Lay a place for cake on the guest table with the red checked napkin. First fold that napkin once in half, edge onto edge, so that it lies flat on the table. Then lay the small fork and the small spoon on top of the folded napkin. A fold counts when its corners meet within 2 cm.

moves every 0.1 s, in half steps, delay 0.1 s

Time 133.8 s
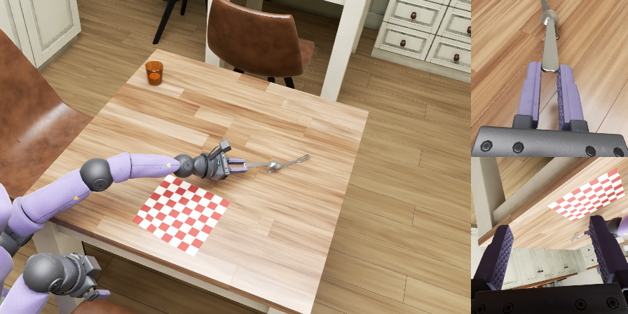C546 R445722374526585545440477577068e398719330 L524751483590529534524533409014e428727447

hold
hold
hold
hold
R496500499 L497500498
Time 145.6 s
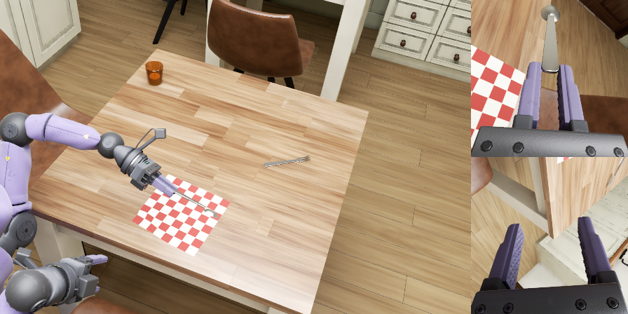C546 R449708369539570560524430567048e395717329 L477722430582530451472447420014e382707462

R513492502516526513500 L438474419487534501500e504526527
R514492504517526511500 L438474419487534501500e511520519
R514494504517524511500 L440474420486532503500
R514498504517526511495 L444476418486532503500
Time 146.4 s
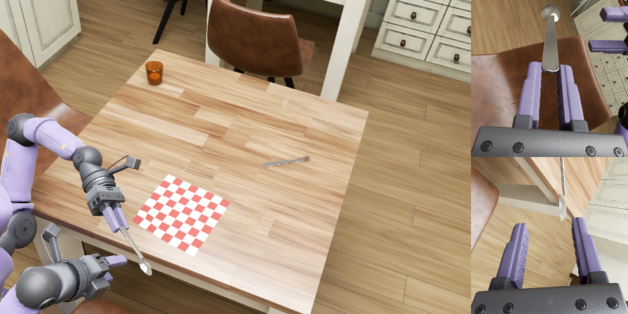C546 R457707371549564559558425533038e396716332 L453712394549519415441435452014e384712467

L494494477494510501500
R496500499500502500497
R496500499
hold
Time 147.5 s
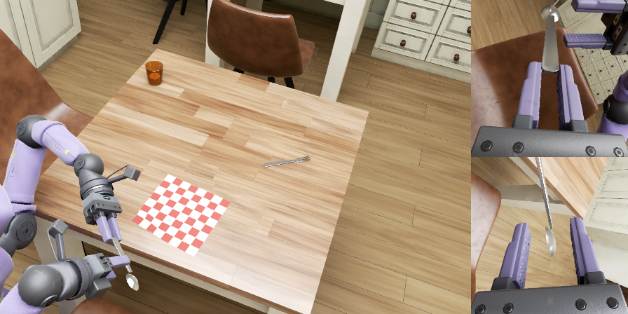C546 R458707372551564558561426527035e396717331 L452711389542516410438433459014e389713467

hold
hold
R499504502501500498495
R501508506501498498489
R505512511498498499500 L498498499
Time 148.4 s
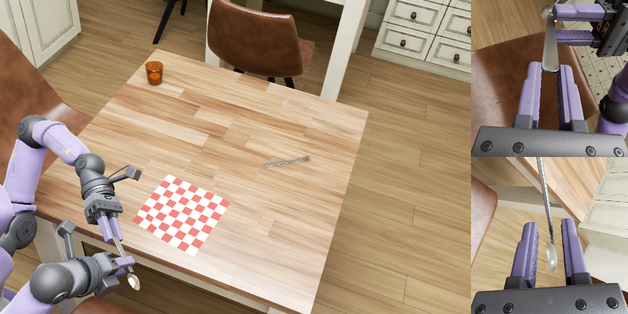C546 R461712376551563558559425530017e398719332 L452711389542516410438433459014e389713467

R503508507
R498504503501498498500
hold
R497500498500500500500
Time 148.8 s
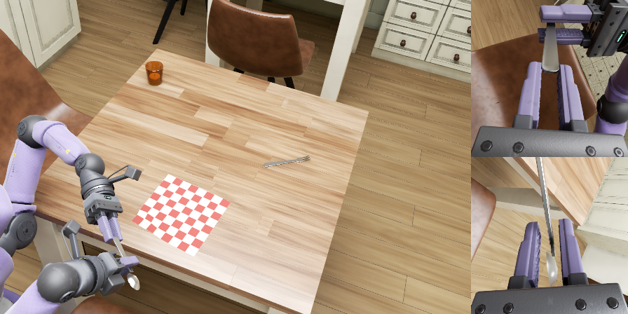C546 R463713377551563559558425530017e399720333 L452711389542516410438433459014e389713467

R496500499500500500484
R496500499
hold
hold
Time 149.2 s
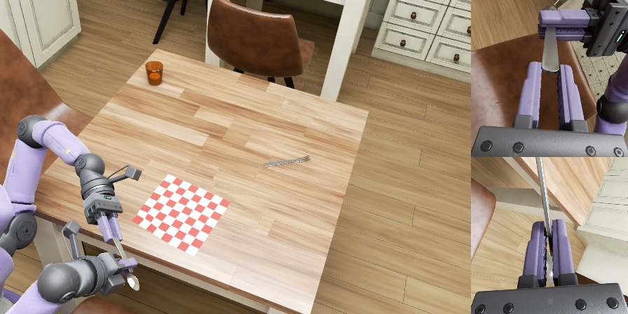C546 R463713377551563559558425530003e399720333 L452711389542516410438433459014e389713467

hold
hold
L496498499500500500516
hold
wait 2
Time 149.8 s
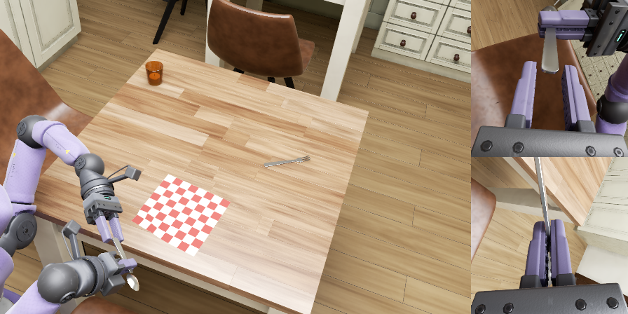C546 R463713377550563559558425530003e399720333 L452711389542516410438433459029e389713467

hold
hold
L497498501504500493500
L498498499508500481500
L498498499511502464500
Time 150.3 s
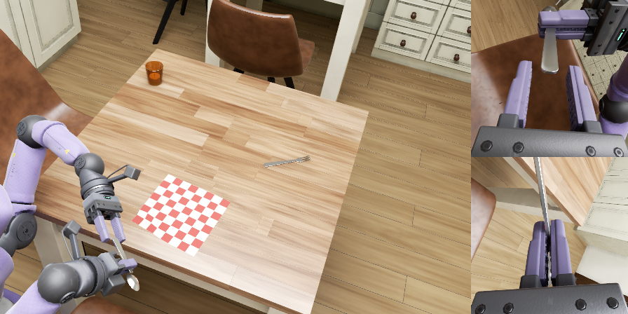C546 R463713377550563559558425530003e399720333 L452711389542516411435436458030e389713467

L498500499517504449500
L497498501522504438500
L497498501522504433500
L498498499523506432500
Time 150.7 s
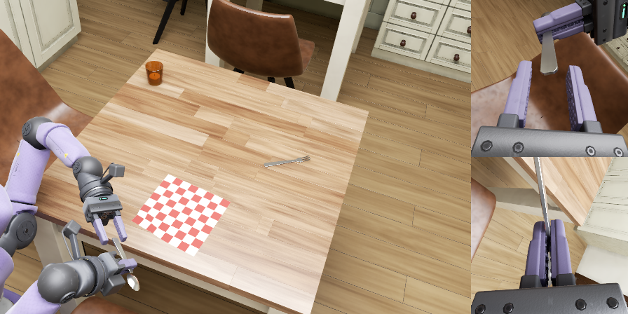C546 R463713377550563559558425530003e399720333 L452711389545510412416473454030e391716469

L498498499523506432500
L497498498522504433500
L496496499522504433500
L496496499524504434496
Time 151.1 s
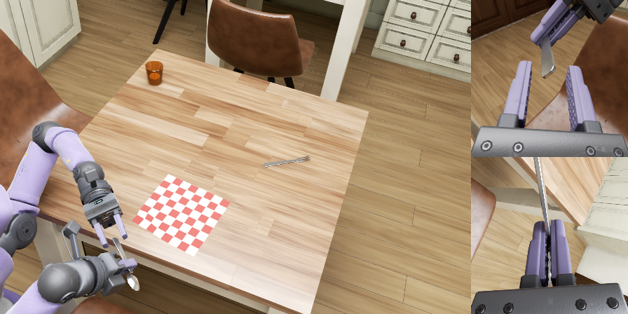C546 R463713377551563559558425530003e399720333 L453711389545502411414527457030e395722472

L496498499524504434500
L496498499518504443490
L496500499513504458500
L496500499509502475500
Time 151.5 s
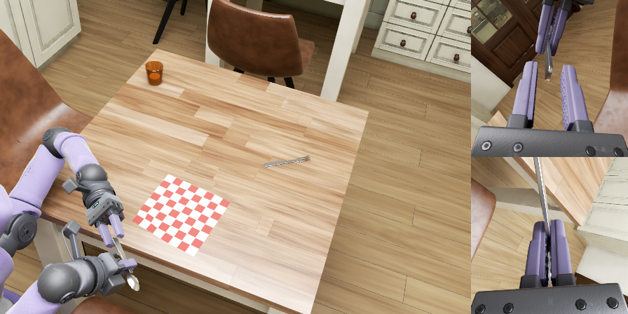C546 R463713377551563559558425530003e399720333 L453710388542496409435569467020e400729474

hold
hold
hold
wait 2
L493500500
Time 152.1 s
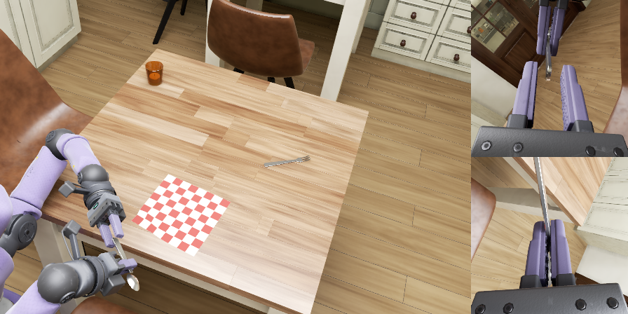C546 R463713377551563559558425530003e399720333 L453711388542496409440574469020e401730474

hold
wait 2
L497498501500500500494
L497496501500500500480
L497496501
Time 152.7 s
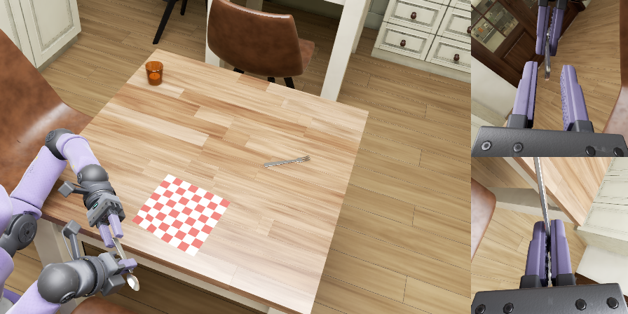C546 R463713377551563559558425530003e399720333 L453711389542496409440574469020e401730475

hold
hold
hold
hold
R496498499498500499531
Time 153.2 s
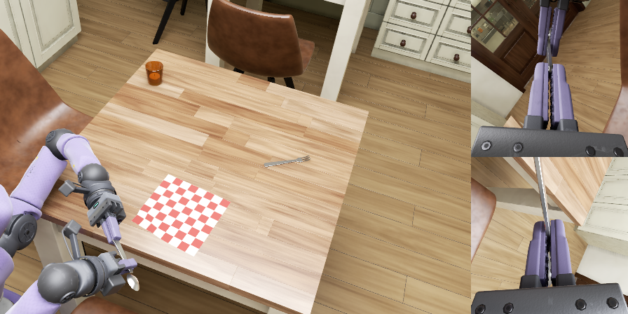C546 R463713377550563559559425530003e399720333 L453710389541496409440574469002e401730474

hold
R496500499
hold
hold
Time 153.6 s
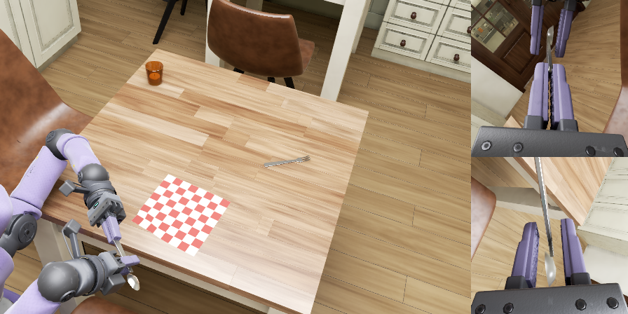C546 R463713377551564558559425531027e399720333 L453710389542496409440574469002e401730474

hold
R493496496
R488490490
R481484485
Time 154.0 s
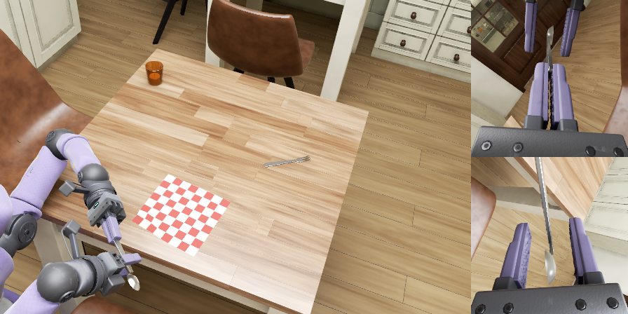C546 R462713377551564558558425531034e399720333 L453710389542496409440574469002e401730474

R477478480
R478478479
R480482482
R486488488
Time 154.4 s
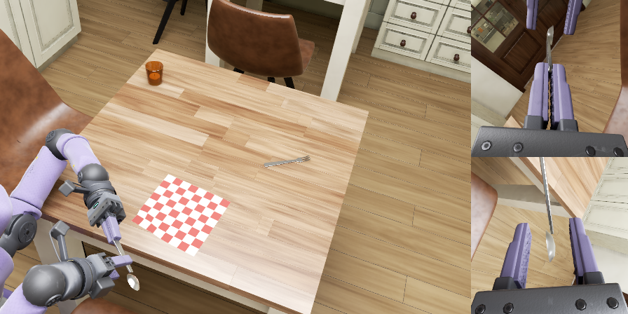C546 R459708373551563558558425531034e397718331 L453710389542496409440574469002e401730474

hold
hold
hold
R493498496498496496500 L502498518503494499500
R490494493494488494503 L511496538506486499500
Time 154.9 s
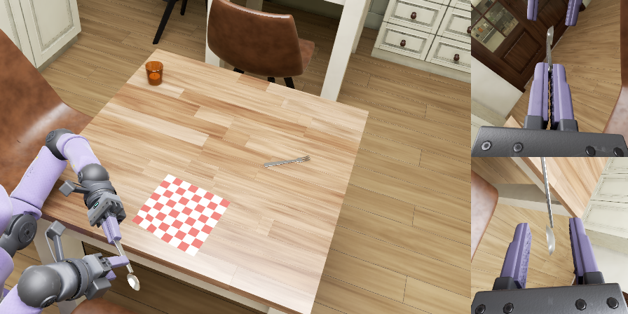C546 R458707372551563558558425531034e396717331 L453710389542496409440574469002e401730474

R483492493488480492500 L524498561509478501500
R476492496484474487507 L538504580513470502500
R474496500481472485500 L549510589515466503500e467492507
R474500500481472485503 L553516590515466503500e470486502
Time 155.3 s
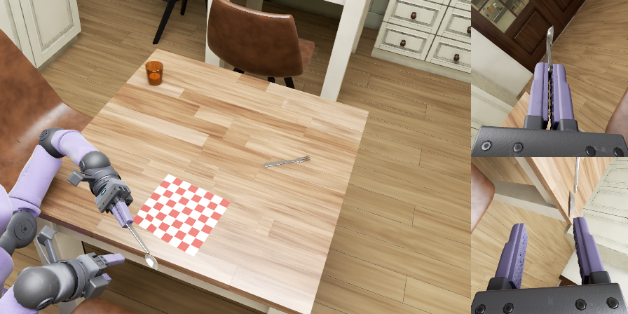C546 R455706371547565560548424544041e395716332 L459710401555502417445576465002e395731477

R473502504481470485500 L554520588515464503500e479486498
R472504506483470486503 L557522588516464501500e486484496
R473504509482472488500 L557524588516464501500e493480493
R476506508480472487503 L557526585516464501500
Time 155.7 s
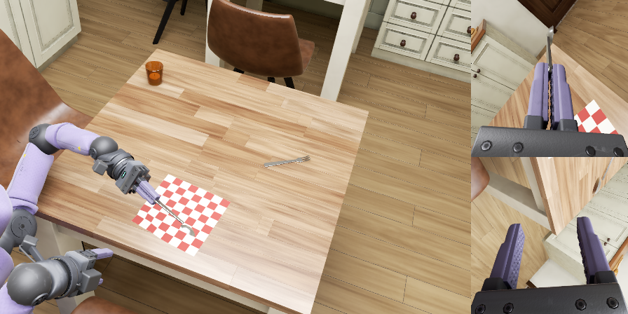C546 R450706372541569560527428564047e395715331 L472715421574511434453579461002e390729477

R475506510481470485500 L558530583515464503500
R476508511483470486503 L561530583515464503500
R477508509483472486500 L560532580516466501500
R476508511483472486503 L560534580516466501500
